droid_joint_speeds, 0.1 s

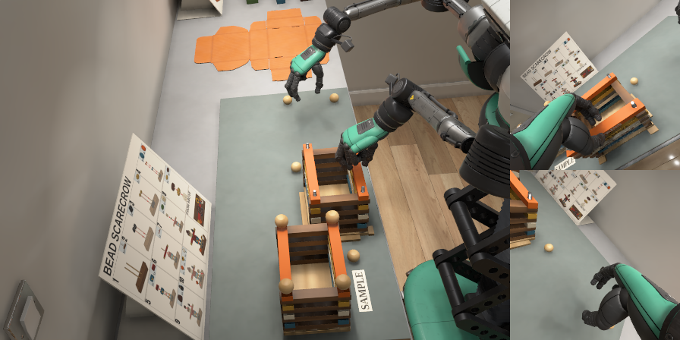R joints 132 81 -122 108 91 -53 8, 522 -344 974, -1 1 -100, 95 31 0, 50, tips 15 14 125, 24 79 125, 6 79 126, -10 40 66, -21 39 60. L joints 133 30 -110 124 75 -72 96, 438 9 1006, 0 -1 -100, -100 3 0, 21, tips 15 -27 124, 24 -64 125, 6 -63 125, -10 -40 61, -20 -37 56. Torso joints 225. Base. Camera 624 979 1886, 4 -74 -67, -100 3 -10

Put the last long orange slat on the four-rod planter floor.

[-0.19, -0.13, -0.19, -0.38, -0.75, 0.18, 1.18, 0.48, 0.000, 0.000, 0.000, 0.000, 0.000, 0.000, 0.000, 0.000, 0.000, 0.000, 0.000, 0.000, 0.000, 0.000, 0.000, 0.28, 1.01, -0.17, 0.29, 0.12, 0.08, -0.76, 0.63, 0.000, 0.047, -0.002, 0.000, -0.055, -0.003, 0.000, -0.060, -0.003, 0.002, 0.001, 0.025, 0.000, 0.000, 0.000, 0.004, 0.000, 0.000, 0.00]
